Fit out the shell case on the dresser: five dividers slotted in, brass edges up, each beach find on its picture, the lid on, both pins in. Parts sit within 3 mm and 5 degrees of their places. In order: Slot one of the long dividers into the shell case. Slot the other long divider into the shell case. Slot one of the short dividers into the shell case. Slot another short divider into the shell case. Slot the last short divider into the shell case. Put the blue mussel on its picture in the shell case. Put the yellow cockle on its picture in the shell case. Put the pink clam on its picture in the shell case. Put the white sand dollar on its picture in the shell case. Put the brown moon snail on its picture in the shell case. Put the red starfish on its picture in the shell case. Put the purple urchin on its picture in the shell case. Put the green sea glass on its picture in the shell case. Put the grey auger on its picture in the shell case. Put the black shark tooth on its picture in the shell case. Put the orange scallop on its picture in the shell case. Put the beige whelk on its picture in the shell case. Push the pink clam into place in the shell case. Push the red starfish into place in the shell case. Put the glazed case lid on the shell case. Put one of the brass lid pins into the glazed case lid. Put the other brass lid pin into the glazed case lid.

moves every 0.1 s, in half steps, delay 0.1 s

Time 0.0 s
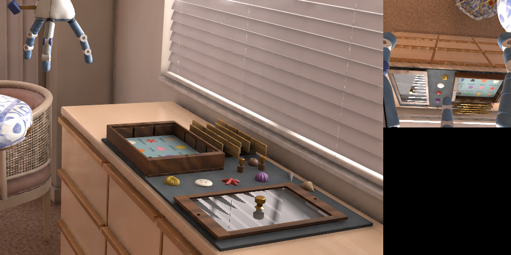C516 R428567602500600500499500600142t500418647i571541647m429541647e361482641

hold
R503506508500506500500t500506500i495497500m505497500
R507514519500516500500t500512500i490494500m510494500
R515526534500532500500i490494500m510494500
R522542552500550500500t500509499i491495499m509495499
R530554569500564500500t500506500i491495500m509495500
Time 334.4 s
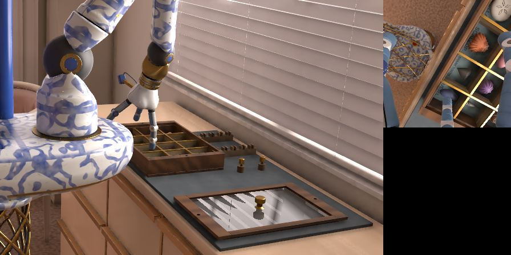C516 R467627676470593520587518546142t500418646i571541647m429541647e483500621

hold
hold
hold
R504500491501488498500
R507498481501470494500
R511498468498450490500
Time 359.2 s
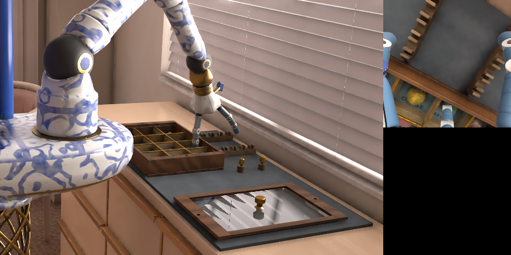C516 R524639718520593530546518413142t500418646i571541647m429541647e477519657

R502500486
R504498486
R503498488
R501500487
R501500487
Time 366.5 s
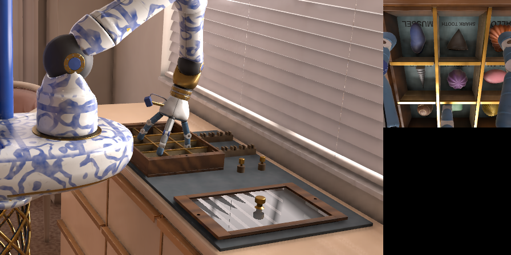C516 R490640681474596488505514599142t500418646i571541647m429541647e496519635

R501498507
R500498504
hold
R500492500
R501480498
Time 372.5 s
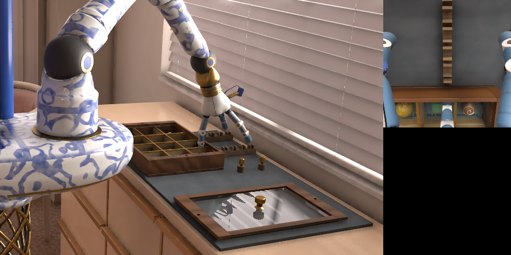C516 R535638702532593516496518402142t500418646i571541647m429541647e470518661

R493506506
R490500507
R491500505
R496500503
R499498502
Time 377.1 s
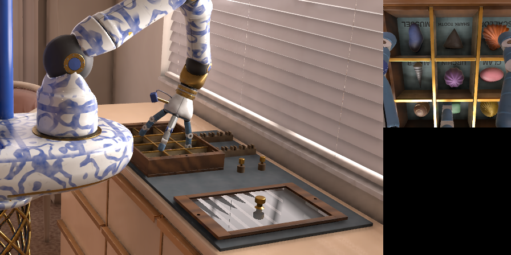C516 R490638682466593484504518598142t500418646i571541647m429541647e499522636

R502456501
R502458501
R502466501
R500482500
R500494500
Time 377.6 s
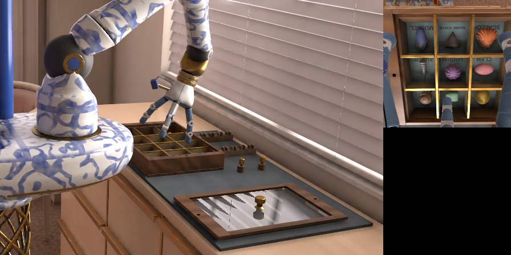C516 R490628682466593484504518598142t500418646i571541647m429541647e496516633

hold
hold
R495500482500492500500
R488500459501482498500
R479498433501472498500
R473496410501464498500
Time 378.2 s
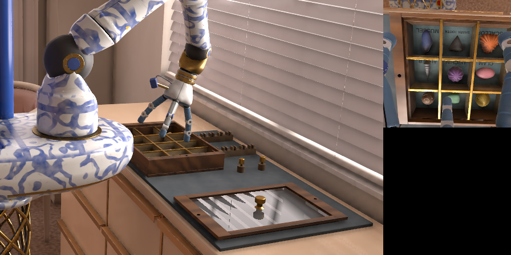C516 R489627678468593482497518598142t500418646i571541647m429541647e495514631

R470496400500458500500
R467498396497456501500
R470502404497460501500
R476510420497466501500e490484475
R484530453497480501500
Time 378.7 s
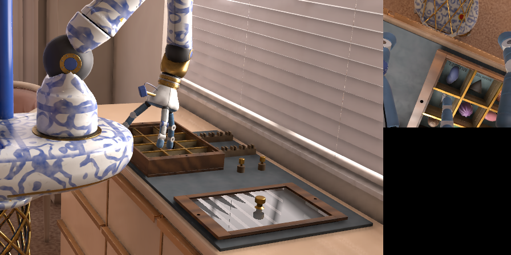C516 R482627652477593473462517591142t500418646i571541647m429541647e488504621

R494550484497492501500
R500548500
R499534502
R498516504
R499504506
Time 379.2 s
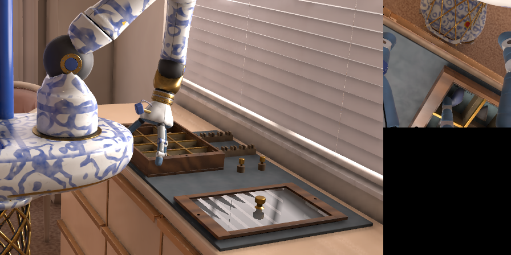C516 R480638646479593469453518587142t500418646i571541647m429541647e493509624

R500500504
R499498502
R500490500
R501480498
R501466498
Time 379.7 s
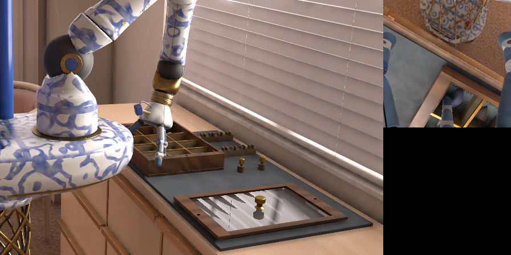C516 R480637647479593469453518587142t500418646i571541647m429541647e493509624

R500454500
R499458502
R500468500
R502482501
R500494500
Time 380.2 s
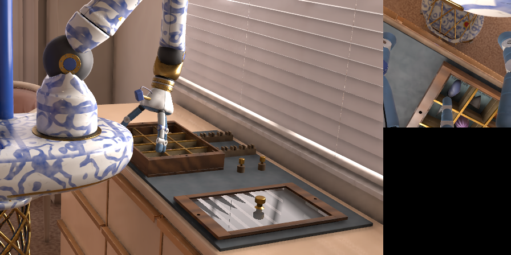C516 R480627647480593469453518587142t500418646i571541647m429541647e487503620

hold
hold
R507500519504500497500
R516502541509500495500
R526502567515500492500
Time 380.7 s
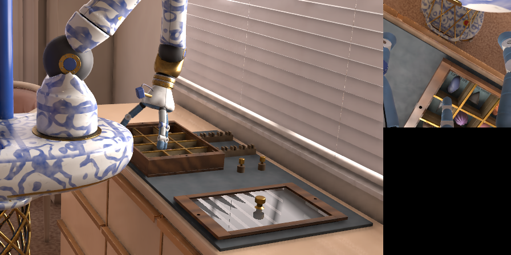C516 R481627650481594471454517587142t500418646i571541647m429541647e487502620

R532502588519500487500
R537504601521500483500
R539504606523500484500
R538504604523500484500
R535504596523500484500
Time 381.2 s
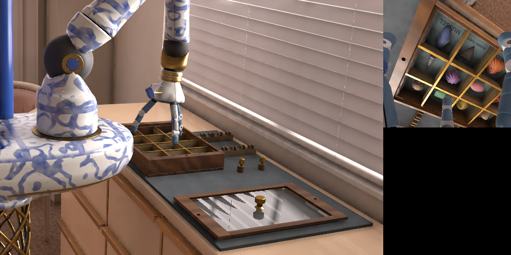C516 R490628675492599488455507589142t500418646i571541647m429541647e488506627

R527502574518500489500
R519500549512500493500
R509500524507500494500
R503500508
hold
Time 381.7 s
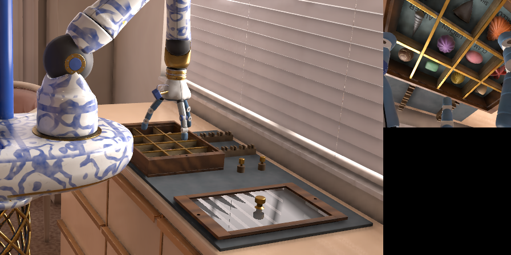C516 R496629690500600499455501589142t500418646i571541647m429541647e488509633

hold
R504500500501518498500
R508498502502540496500
R511498505504562495500
R513498506507578494500
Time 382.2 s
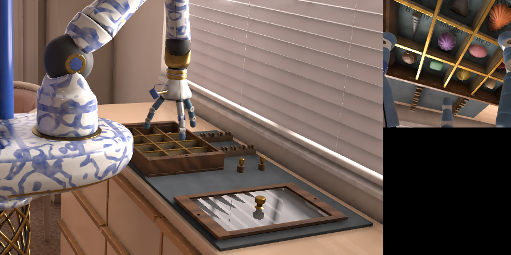C516 R497629691502600500475500597142t500418646i571541647m429541647e486508634

R515498505508586493500
R517498506508590493500e472490518
R516498508511590494500
R516498508513588495500
R517496506513590495500
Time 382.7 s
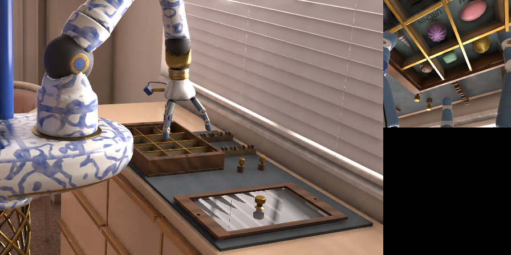C516 R502628693509599505554491584142t500418646i571541647m429541647e479505639

R517496506515590496500
R516498508517588497500
R516498508518588500500
R516498508518588500500
R517498506521588499500
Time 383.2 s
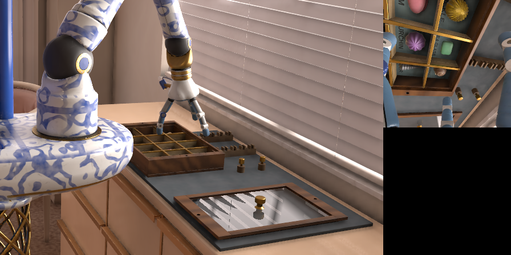C516 R506628695516598509598483512142t500418646i571541647m429541647e470504645

R516498508522586499500
R514498507522586499500
R517498506524586500500
R516498508526586501500
R517498506528586502500
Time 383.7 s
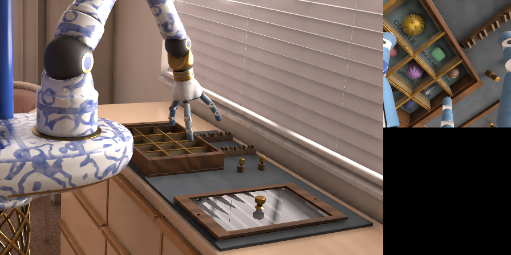C516 R511628697524596512573490432142t500418646i571541647m429541647e462504651

R516498508528584502500
R516498508530584503500
R514500507530578503500
R512518503521556503500
R506538501511528501500
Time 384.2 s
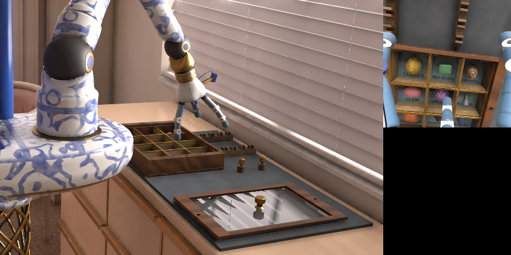C516 R515628699532594516505515401142t500418646i571541647m429541647e455507657

R502540501504510500500
R499532497
R498518495
R497506492
R496498489
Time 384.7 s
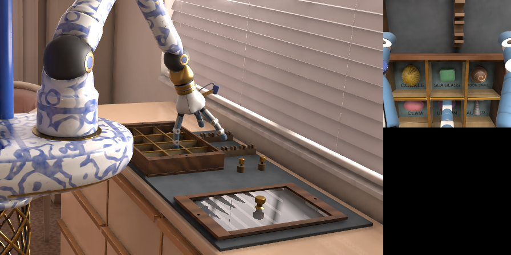C516 R516636699532593516497518402142t500418646i571541647m429541647e457512661

R498498490
hold
R501498498
R500486500
R500472500
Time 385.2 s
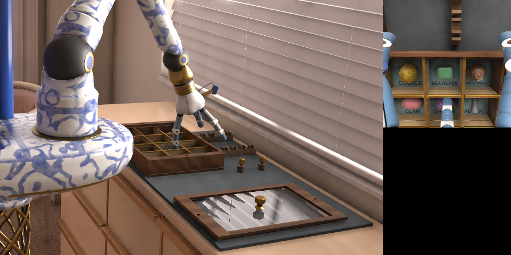C516 R515635697532593516497518402142t500418646i571541647m429541647e457511660

R500460500
R500458500e488476479
R501474498
R501492498
hold
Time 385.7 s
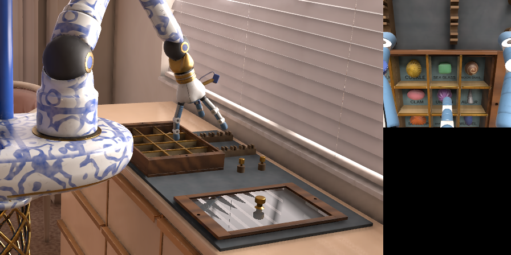C516 R516627697532593516497518402142t500418646i571541647m429541647e455506656

hold
R517500506
R536500512
R560502519
R573506523
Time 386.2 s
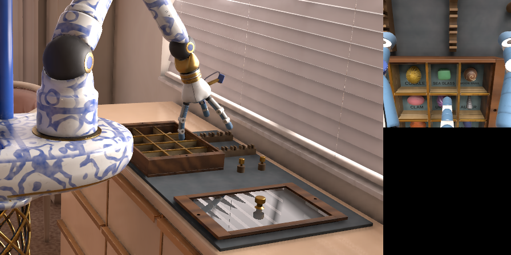C516 R521627699532593516497518402142t500418646i571541647m429541647e457507656

R564518519502502501500
R542530513
R519540507
R504544502
R500538500
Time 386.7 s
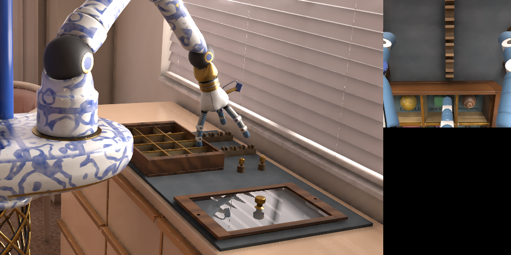C516 R533635703532594516496518402142t500418646i571541647m429541647e467516660

R499526497
R495514497
R491504496
hold
R498498499
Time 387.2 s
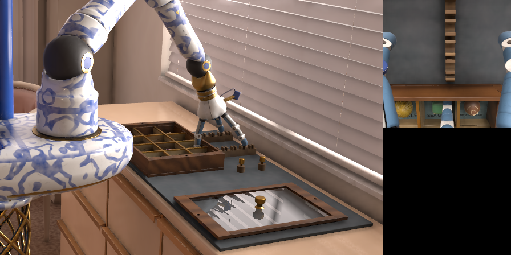C516 R532640702532593516496518402142t500418646i571541647m429541647e469519662

R500490500
R502478501
R502464501
R500454500
R498456499
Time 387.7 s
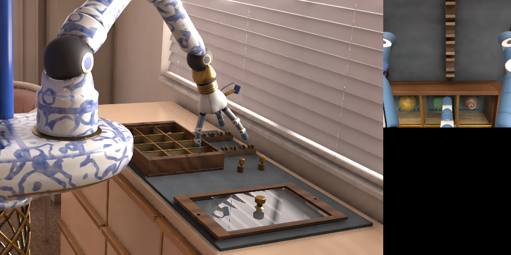C516 R532634703532593516496519402142t500418646i571541647m429541647e467517661

R498464499
R500480500
hold
hold
hold
R486500507496488503500
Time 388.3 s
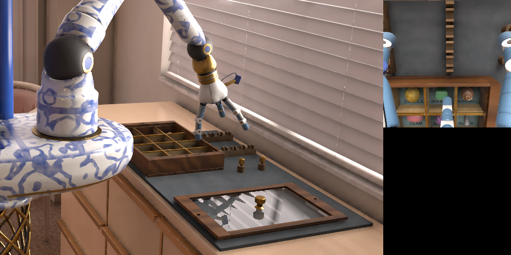C516 R532628702532593516496518402142t500418646i571541647m429541647e465512658

R470500517491474505500
R448498531489454506500
R425498542485436508500
R410498551486424511500
R401498555488416512500
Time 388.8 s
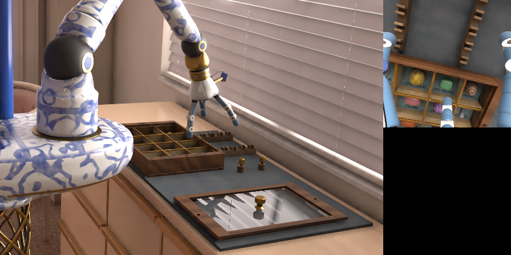C516 R520628709522596517528510405142t500418646i571541647m429541647e464511657

R398498558491410514500
R398498558496410514500e530508492
R398500558501410512500e532514497
R396500557506410511500
R396498557510412511500
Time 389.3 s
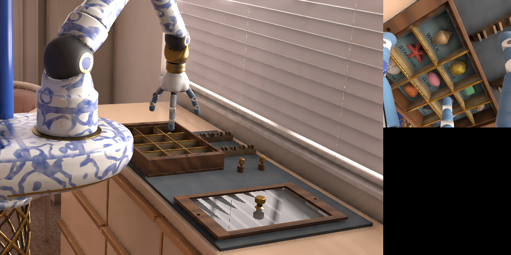C516 R492627724498598519589511456142t500418646i571541647m429541647e469512656

R398500558515412511500
R407500553518420513500
R419500546519432511500
R440498534516450508500
R461500522511468505500
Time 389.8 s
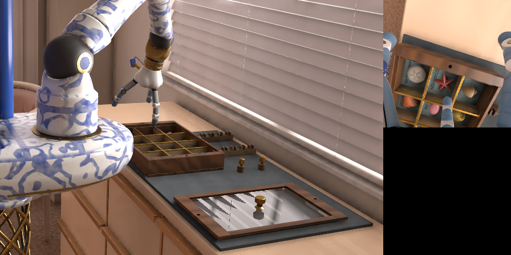C516 R465627738474594520593519531142t500418646i571541647m429541647e475521660

R482500511505484503500
hold
hold
hold
R501514498
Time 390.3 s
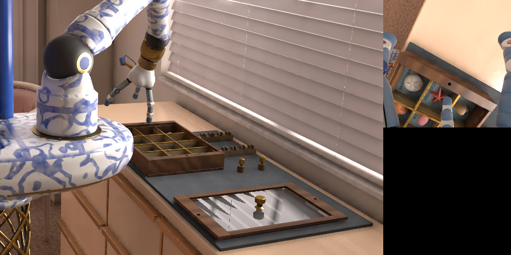C516 R460627741469593520587519546142t500418646i571541647m429541647e476524661

R502530496
R502542496
R501546498
R500538500
R500526500
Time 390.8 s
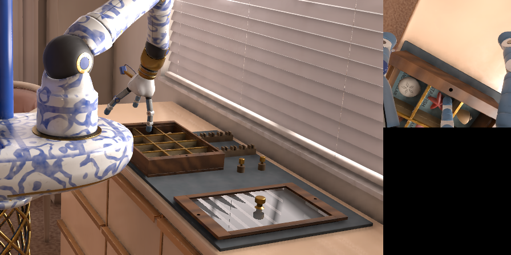C516 R460635741469593520587519546142t500418646i571541647m429541647e478528663

R501512494
R502504490
R501500494
R499498497
R499490502
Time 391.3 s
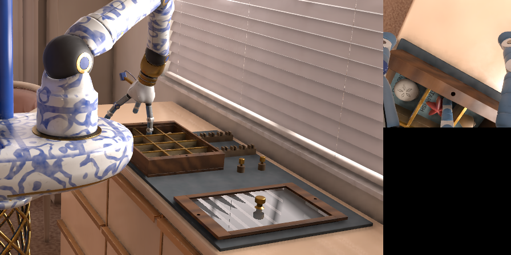C516 R460639740469593521587519546142t500418646i571541647m429541647e479530663

R499478502
R500464500
R501452498
R501454498
R500466500
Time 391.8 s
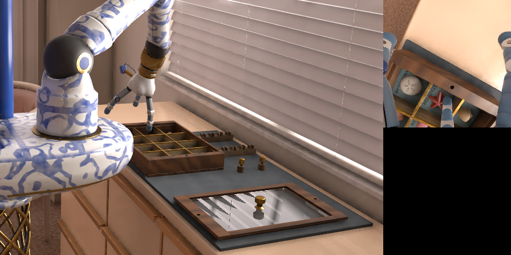C516 R460631740469593521587519546142t500418646i571541647m429541647e478525661

R500480500
hold
hold
hold
R506500492500486496500
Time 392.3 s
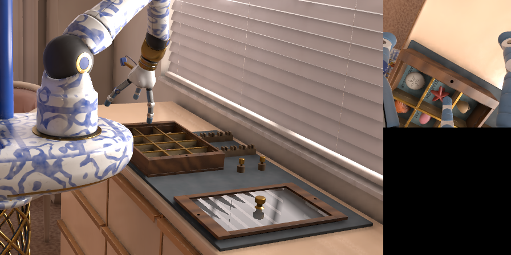C516 R460627740469593520587519546142t500418646i571541647m429541647e477522660

R511500481500470491500
R516500466500452487500
R521500455501436483500e515498487
R524498449500422482500
R526498444497416483500
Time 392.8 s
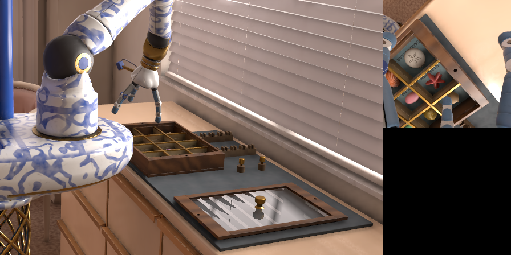C516 R465627731474596509562509578142t500418646i571541647m429541647e479522658

R526500444493414486500
R526500444491414491500
R527500442489414495500
R527500442489414499500
R527500442488414503500
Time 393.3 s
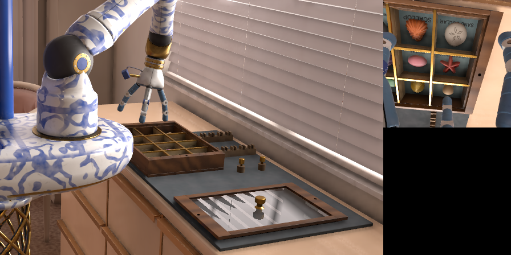C516 R473627715485598487486511598142t500418646i571541647m429541647e482522655

R526500444484414506500
R525500447483420508500
R522500453484428510500e518514495
R517500464487446509500
R511500476490466507500
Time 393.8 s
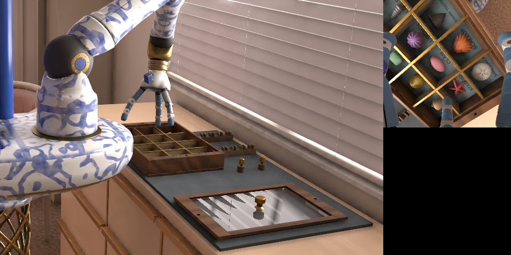C516 R480627701495594467423517562142t500418646i571541647m429541647e487524653

R503502488494484504500
hold
R501500498
hold
R500500500
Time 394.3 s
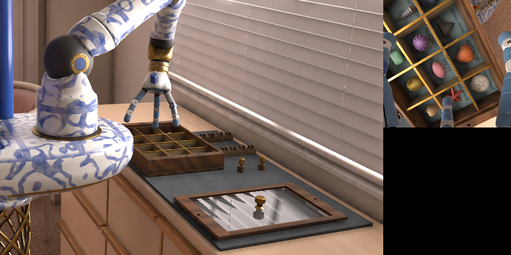C516 R481627698497593463416517552142t500418646i571541647m429541647e488525653

R500514500
R500530500
R500540500
R501544498501500498500
R501536498
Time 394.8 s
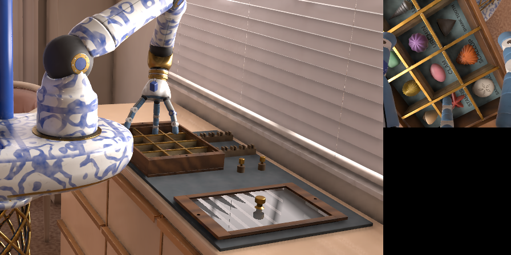C516 R481634698497593463417518552142t500418646i571541647m429541647e488528655

R500526500
R498514504500500500500
R496504505
hold
R500496500
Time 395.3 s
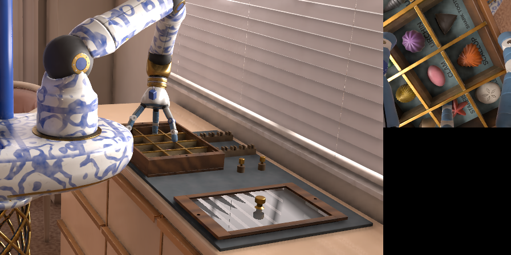C516 R480639699497593463417518552142t500418646i571541647m429541647e488532657

R500490500
R501480498
R501464498
R502452501
R499454502
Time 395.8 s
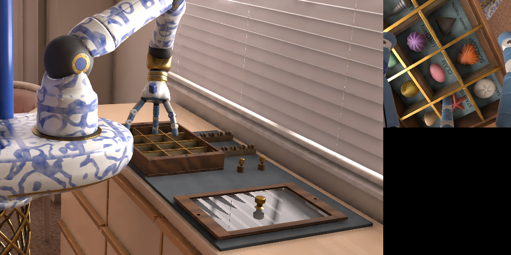C516 R481633699497593463417518552142t500418646i571541647m429541647e488529655

R499466502
R500482500
R500494500
hold
hold
R507500490501502498500t500506500i495498500m505497500
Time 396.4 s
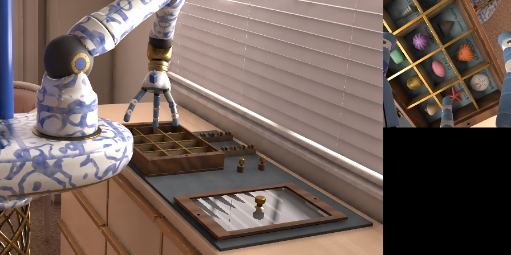C516 R480627699497593463417518552142t500418646i571541647m429541647e487525653

R515500478501506498500t500512500i490495500m510494500
R525500465504510497500t500512500i490495500m510494500
R534500456504512495500t500510500i491495499m509495499e519478460
R539502445505516494500t500506500i491495500m509495500
R544502439507518494500t500505500i491495500m509494500
